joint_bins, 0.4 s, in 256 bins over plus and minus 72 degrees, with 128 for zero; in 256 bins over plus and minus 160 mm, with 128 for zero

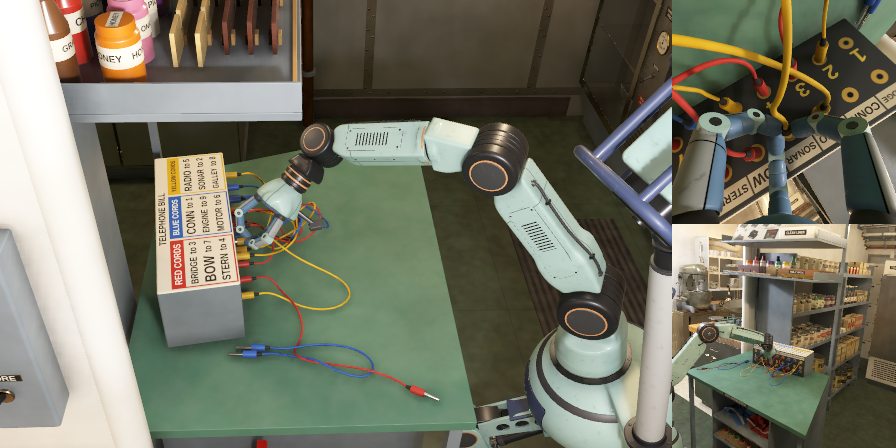R joints 26 21 76 58 56 -101, 658 -121 99, 63 41 -66, 37 59 72, 6, tips 0 -10 130, 7 11 134, -9 -4 130. Torso joints 82. Base. Camera 534 1001 1112, -4 -76 -65, -100 4 2

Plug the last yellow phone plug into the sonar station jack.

127 131 125 131 126 127 0 128 128 128 128 128 128 128 128 128 128 128 128 128
